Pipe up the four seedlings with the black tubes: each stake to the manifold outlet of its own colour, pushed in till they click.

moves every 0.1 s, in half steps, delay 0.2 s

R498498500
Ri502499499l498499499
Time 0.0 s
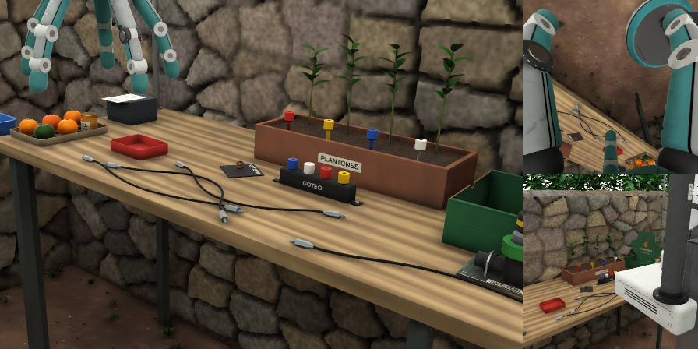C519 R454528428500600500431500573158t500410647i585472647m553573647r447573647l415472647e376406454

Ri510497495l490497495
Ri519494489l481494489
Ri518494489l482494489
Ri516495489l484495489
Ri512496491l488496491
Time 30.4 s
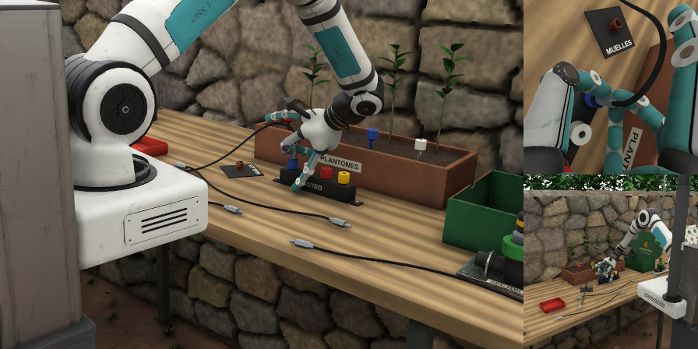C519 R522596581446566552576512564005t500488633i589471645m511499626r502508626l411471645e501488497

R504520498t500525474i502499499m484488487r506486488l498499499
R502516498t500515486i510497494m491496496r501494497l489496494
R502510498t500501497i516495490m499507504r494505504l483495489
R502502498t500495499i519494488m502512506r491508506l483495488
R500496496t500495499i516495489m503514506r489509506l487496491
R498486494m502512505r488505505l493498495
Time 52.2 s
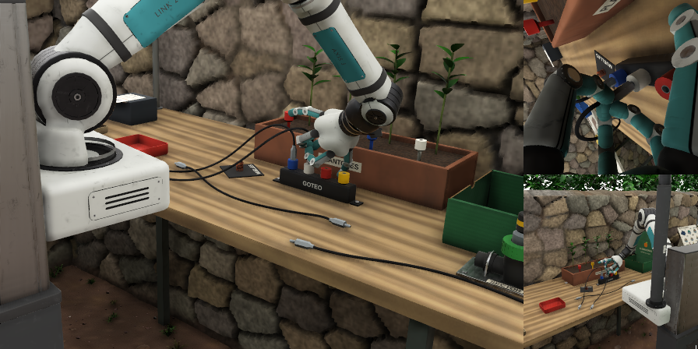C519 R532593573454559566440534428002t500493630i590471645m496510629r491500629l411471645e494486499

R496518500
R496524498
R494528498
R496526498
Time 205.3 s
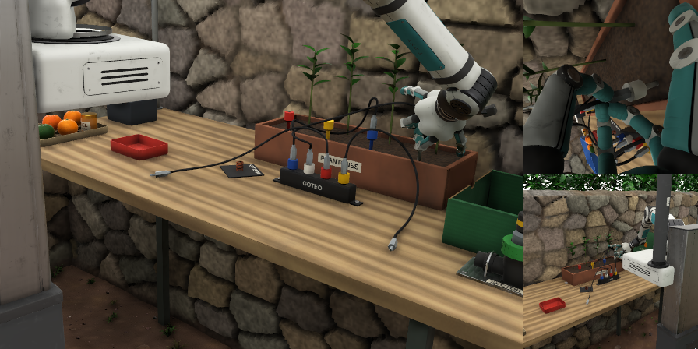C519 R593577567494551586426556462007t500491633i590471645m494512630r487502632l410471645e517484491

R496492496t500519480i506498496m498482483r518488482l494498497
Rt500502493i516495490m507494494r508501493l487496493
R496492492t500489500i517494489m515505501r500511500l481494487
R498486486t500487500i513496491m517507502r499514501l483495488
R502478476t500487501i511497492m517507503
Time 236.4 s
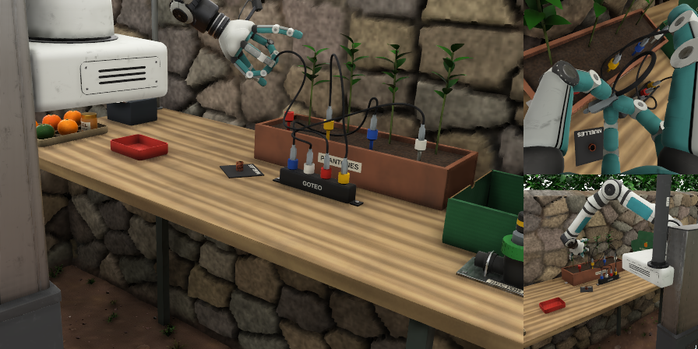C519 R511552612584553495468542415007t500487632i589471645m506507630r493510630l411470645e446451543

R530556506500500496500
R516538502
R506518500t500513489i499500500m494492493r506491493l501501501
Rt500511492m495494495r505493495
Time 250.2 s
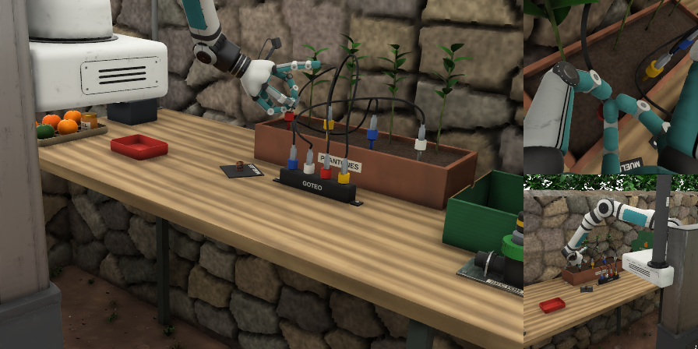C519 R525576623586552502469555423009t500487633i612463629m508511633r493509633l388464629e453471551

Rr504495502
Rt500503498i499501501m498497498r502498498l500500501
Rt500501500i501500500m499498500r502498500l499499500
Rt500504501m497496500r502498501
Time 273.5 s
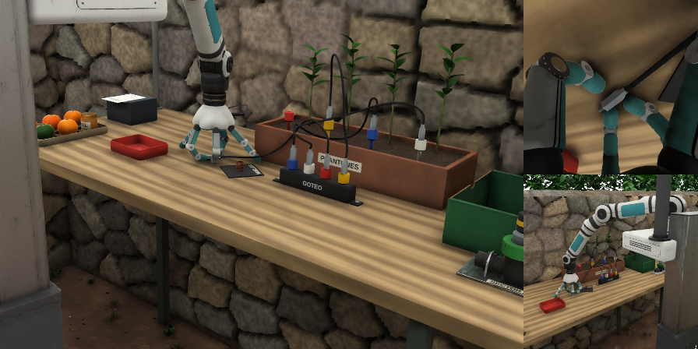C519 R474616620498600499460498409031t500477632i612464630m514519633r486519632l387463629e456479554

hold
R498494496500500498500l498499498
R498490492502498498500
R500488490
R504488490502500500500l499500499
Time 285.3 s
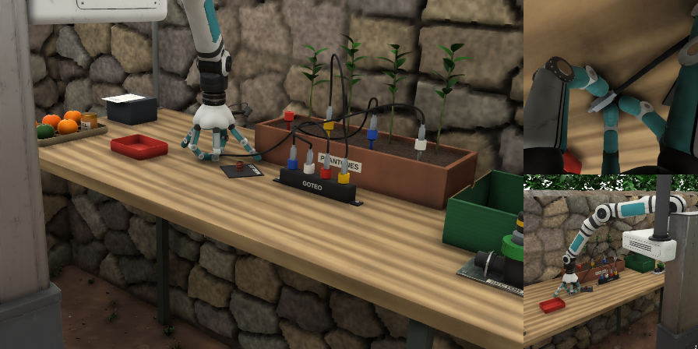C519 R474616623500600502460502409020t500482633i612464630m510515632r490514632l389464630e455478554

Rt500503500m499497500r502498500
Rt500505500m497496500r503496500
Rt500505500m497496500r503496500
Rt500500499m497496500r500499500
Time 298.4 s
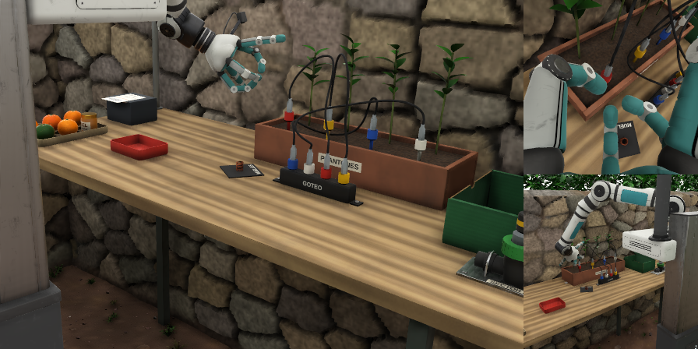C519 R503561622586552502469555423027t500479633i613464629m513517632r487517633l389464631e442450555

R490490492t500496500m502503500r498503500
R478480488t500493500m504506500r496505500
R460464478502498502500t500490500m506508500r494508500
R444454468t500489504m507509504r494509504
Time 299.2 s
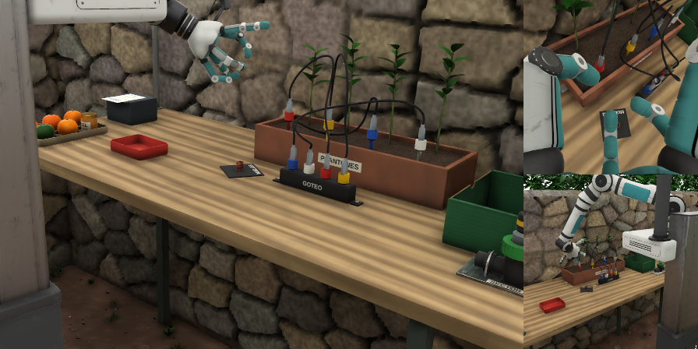C519 R491552615585552504469556423052t500466636i613464629m520527636r480527636l389464631e435437551

R490488488r499501500
hold
hold
hold
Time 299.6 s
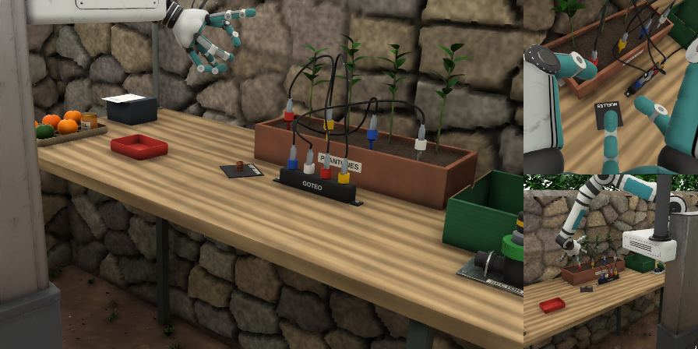C519 R485546611586551503469556423060t500462640i613464629m522531640r478530640l389464630e431431549

hold
hold
hold
hold
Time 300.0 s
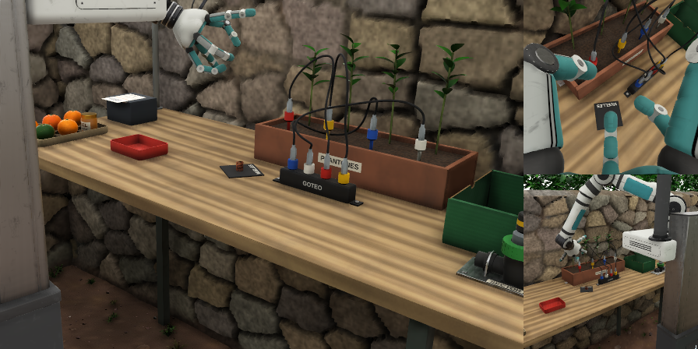C519 R485546611586551503469556423060t500462640i613464629m522531640r478531639l389464630e431431549

hold
hold
hold
hold
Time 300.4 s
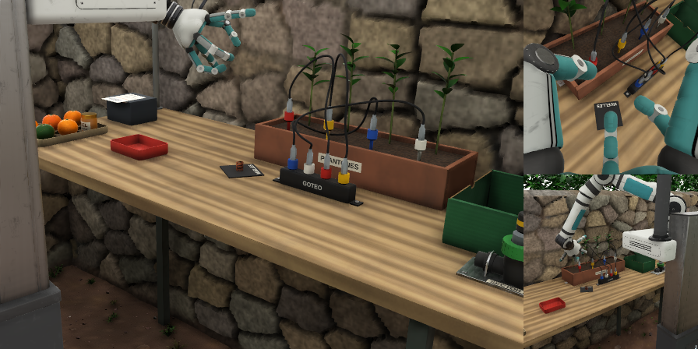C519 R485546611586551503469556423060t500462640i613464629m522531640r478531639l389464630e431431549

done
